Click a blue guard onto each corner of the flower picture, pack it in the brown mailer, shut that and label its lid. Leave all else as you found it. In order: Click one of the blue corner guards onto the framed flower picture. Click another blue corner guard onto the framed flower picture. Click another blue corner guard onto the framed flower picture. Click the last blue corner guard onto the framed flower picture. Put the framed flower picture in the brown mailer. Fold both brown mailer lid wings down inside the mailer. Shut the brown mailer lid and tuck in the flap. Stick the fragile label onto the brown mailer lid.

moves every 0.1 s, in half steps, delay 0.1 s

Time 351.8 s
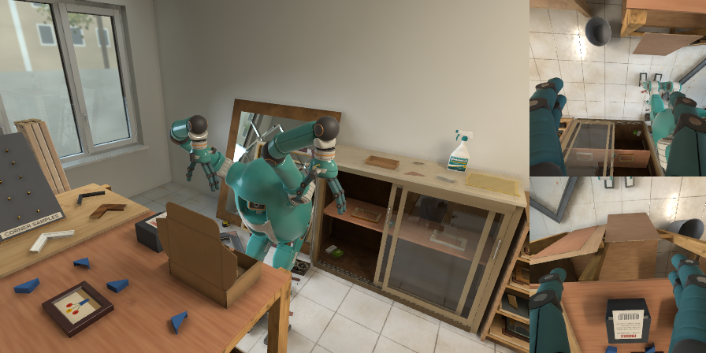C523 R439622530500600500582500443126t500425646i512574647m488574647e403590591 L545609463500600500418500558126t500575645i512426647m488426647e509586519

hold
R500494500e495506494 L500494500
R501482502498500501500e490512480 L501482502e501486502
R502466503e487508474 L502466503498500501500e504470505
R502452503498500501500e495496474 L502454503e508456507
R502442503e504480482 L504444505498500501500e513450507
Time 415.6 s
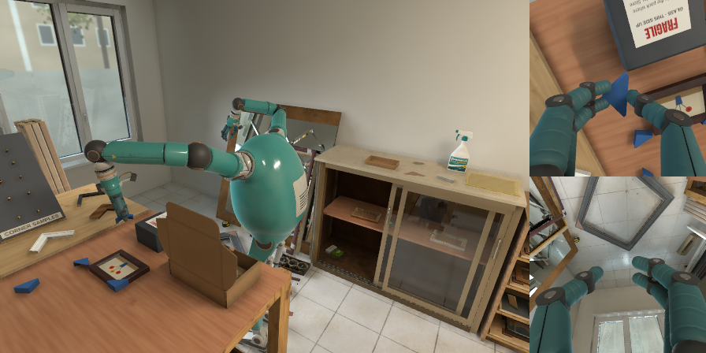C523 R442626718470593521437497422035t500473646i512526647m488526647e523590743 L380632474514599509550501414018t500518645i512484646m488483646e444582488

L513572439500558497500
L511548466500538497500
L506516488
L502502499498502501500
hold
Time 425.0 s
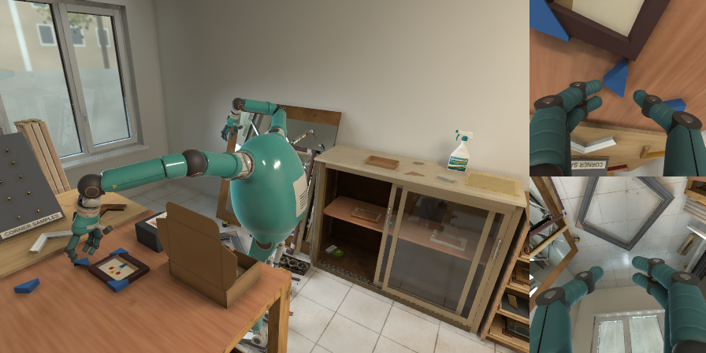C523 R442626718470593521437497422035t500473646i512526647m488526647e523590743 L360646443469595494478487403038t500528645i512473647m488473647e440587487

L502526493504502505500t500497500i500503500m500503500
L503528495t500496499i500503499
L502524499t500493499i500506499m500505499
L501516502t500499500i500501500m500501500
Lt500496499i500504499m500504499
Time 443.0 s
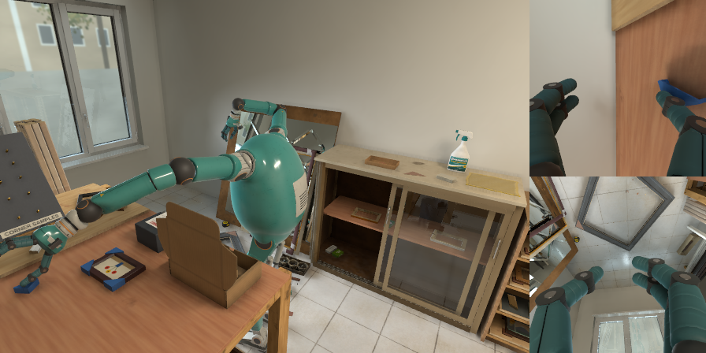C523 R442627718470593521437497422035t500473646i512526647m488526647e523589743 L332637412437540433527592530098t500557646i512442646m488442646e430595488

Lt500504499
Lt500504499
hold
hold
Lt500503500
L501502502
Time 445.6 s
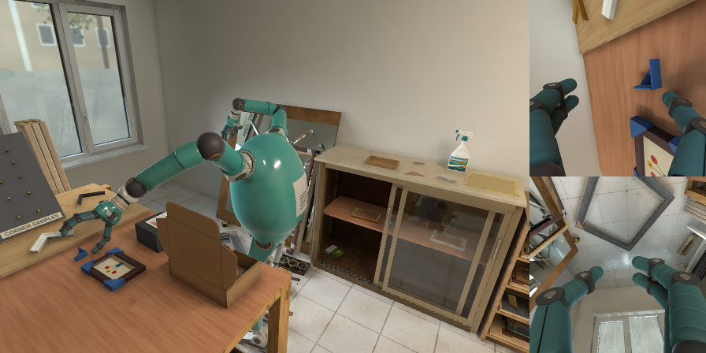C523 R442627718470593521437497422035t500473646i512526647m488526647e523589743 L355641455437554444541584535105t500564645i512442646m488442646e456573489

L516510530
L513512526500502497500
L508508514
L502506506502500499500
L500504500t500505499
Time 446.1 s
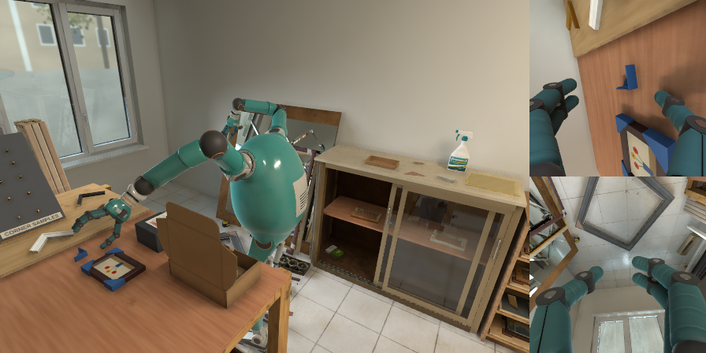C523 R442627718470593521437497422035t500473646i512526647m488526647e523589743 L359643463437556446543583536096t500555646i512442646m488442646e458572490

Lt500506499
L499496498t500501499i500505500m500506500
L497476500499500496500t500492499i500512500m500513500
L492460496493500485500t500490500i500513500
L481478495482504464500t500490500i500512500m500513500
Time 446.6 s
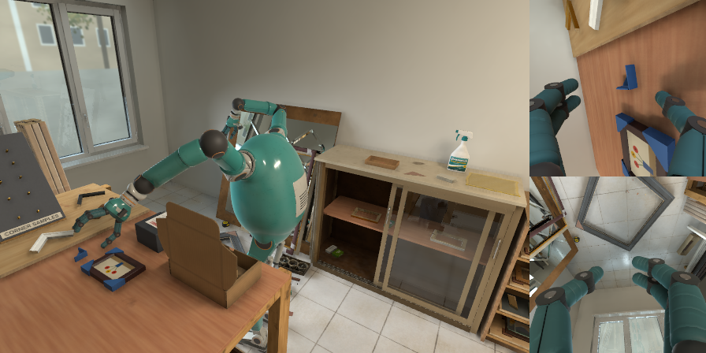C523 R442627718470593521437497422035t500473646i512526647m488526647e523589743 L358641463438557446544582536091t500555645i512446646m488447646e459571490

L475508497476508443500t500494500i500512500m500512500
L479518499479516435500t500496500i500512500m500512500
L486510498487526434500t500495500i500512500m500512500
L492498499493536439500t500493500i500512500m500512500
L494494499497542444500t500489500i500512500m500512500
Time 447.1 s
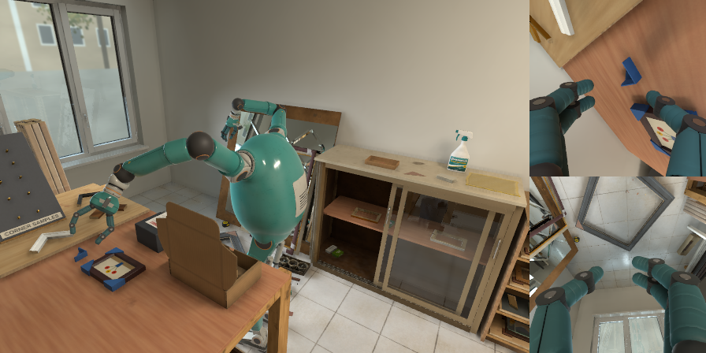C523 R442627718470593521437497422035t500473646i512526647m488526647e523589743 L354640462462571441581557516062t500544645i512464646m488465646e446574491

L493492498499548447500t500488500i500512500m500512500
L492494496500554449500t500488500i500510500m500505500
L491496495502558450500t500488500i500505500m500505500
L491500495503560452500i500501500m500501500
L489502496503562455500t500498499i500503499m500505499
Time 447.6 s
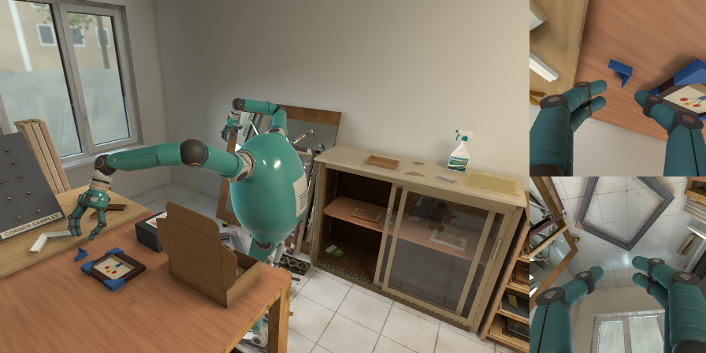C523 R442627718470593521437497422035t500473646i512526647m488526647e523589743 L353639461477585453596512474032t500528645i512479647m488478646e440580490

L489504496504564456500t500497500i500501500m500502500
L489504496502566458500i500502500
L489506496503566459500t500493499i500504499m500503499
L491506495503566459500t500500501i500500501m500500501
L492506496503566459500t500496499i500503499m500504499
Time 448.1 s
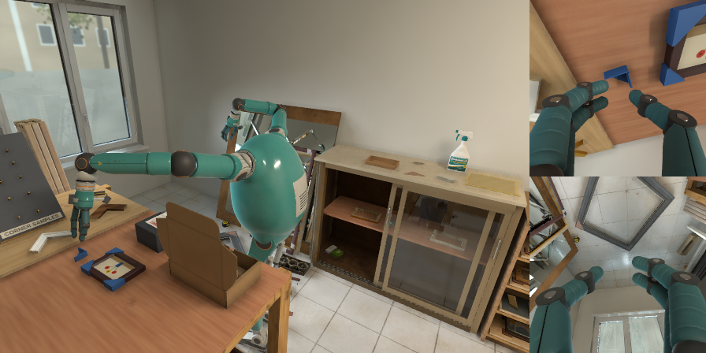C523 R442627718470593521437497422035t500473646i512526647m488526647e523589743 L350640460490594466563480425024t500522645i512481646m488481646e430591490

L493506498502564458500t500501500i500499500m500499500
L496504498502564458500t500499500i500499500m500499500
L497504500504564456500
L498506501504564456500
L501510507504562453500
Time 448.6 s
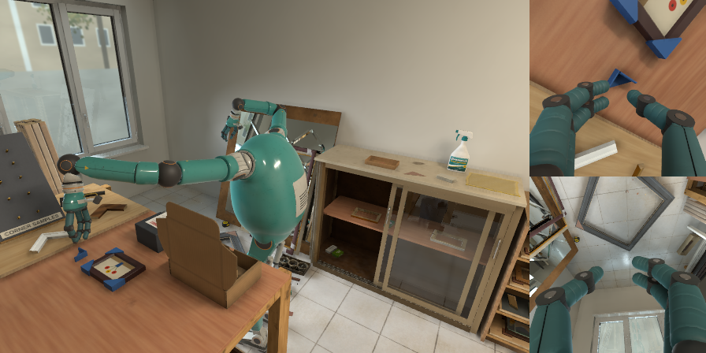C523 R442627718470593521437497422035t500473646i512526647m488526647e523589743 L350642459509595470501470405022t500520645i512482646m488481646e414602498

L503510508505554458500
L502506506505534473500
hold
L499500498499502498500
L499500498
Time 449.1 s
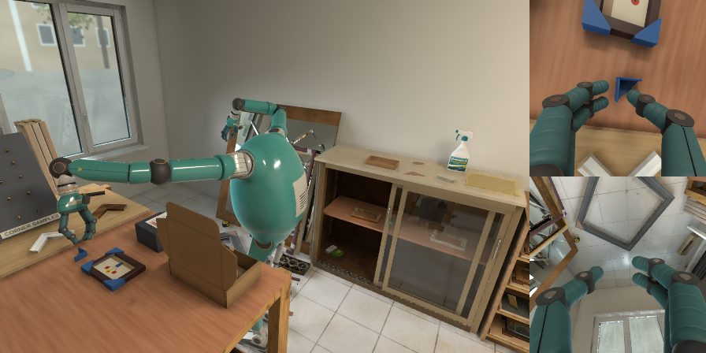C523 R442627718470593521437497422035t500473646i512526647m488526647e523589743 L351644460524592468458480412022t500520645i512481646m488481646e403604509

hold
hold
L502514496500502500500
L504528489500506500500
L503532490
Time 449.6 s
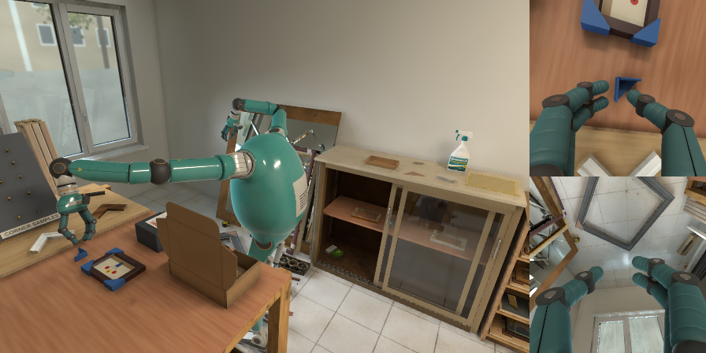C523 R442627718470593521437497422035t500473646i512526647m488526647e523589743 L350645460524591467457480412022t500520645i512481646m488481646e404605508

L502526496
L500516500
hold
hold
hold
L500504500
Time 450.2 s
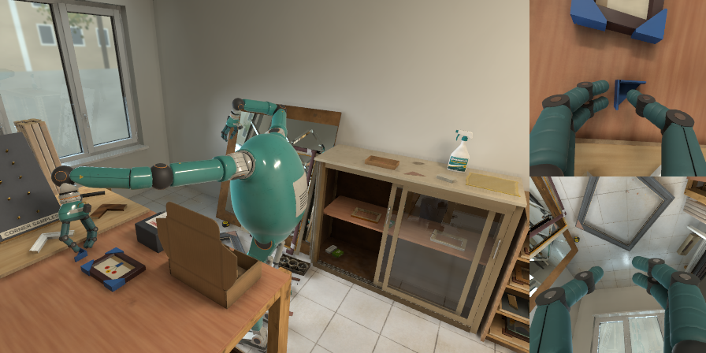C523 R442627718470593521437497422035t500473646i512526647m488526647e523589743 L351650459523591467455480413022t500520645i512481646m488481646e406607505

L498508501
L500510503
L501510502
L502510499
L500500500
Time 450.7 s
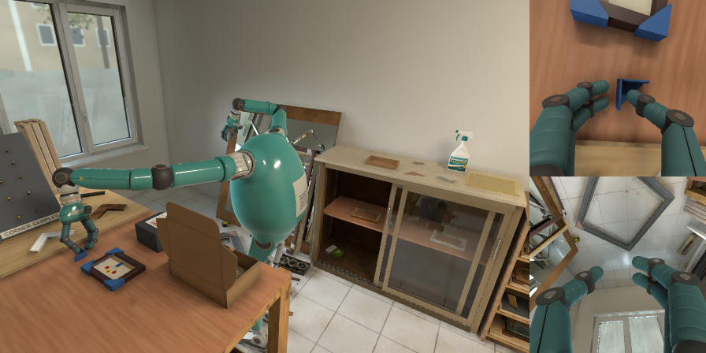C523 R442627718470593521437497422035t500473646i512526647m488526647e523589743 L351652459523591467455480413022t500520645i512481646m488481646e407608504

Lm500499501
hold
hold
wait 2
Lt500498500i500502500m500502500
L499500498t500496500i500504500m500504500
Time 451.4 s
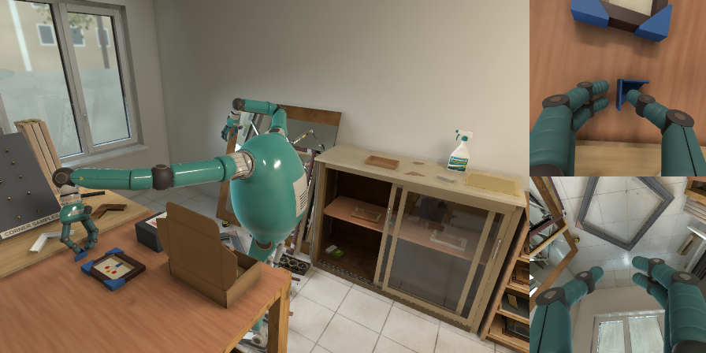C523 R442627718470593521437497422035t500473646i512526647m488526647e523589743 L351652459523591467455480413022t500520645i512481646m488481646e407608504

Lt500496500
Lt500496500i500504500m500505500
Lt500496500i500504500m500505500
Lt500496500i500504500
Lt500496500i500505500m500505500
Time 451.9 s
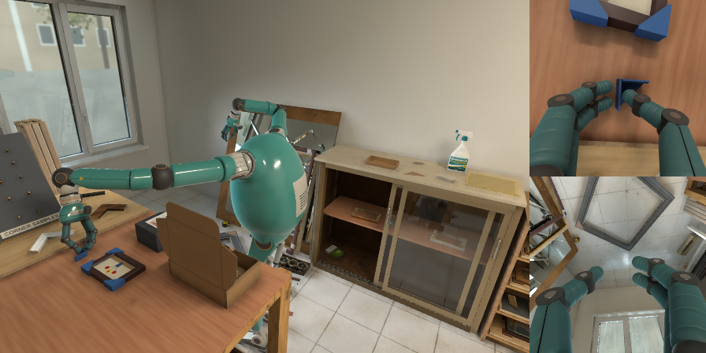C523 R442627718470593521437497422035t500473646i512526647m488526647e523589743 L351652459523591467455480413010t500514645i512487646m488487646e406608505

Lt500496500i500505500m500505500
Lt500496500i500505500m500505500
Lt500496500i500505500m500505500
Lt500498500i500505500m500504500
Lt500497499i500502499m500502499
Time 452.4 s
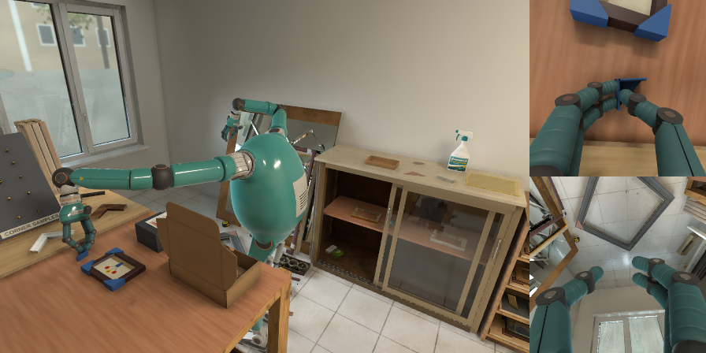C523 R442627718470593521437497422035t500473646i512526647m488526647e523589743 L351652459523591467455480413000t500510646i512492647m488493647e406608505

Lt500493496i500504497m500505497
Lt500489494i500506496m500507496
Lt500490495
Li500507497m500508496
hold
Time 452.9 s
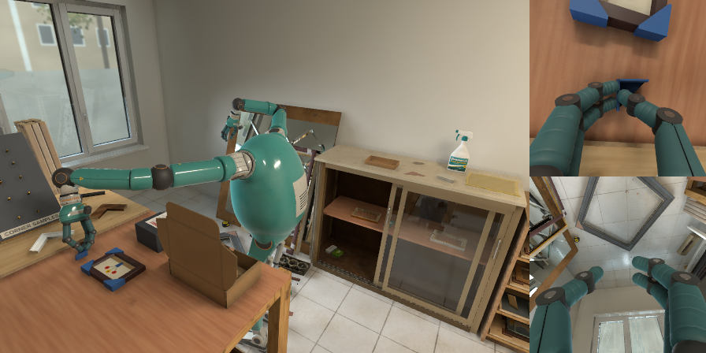C523 R442627718470593521437497422035t500473646i512526647m488526647e523589743 L351652459523591467455480413000t500508644i512493646m488493646e406608505

hold
L504490502m500508497
L509480505
L511474507
L509476508
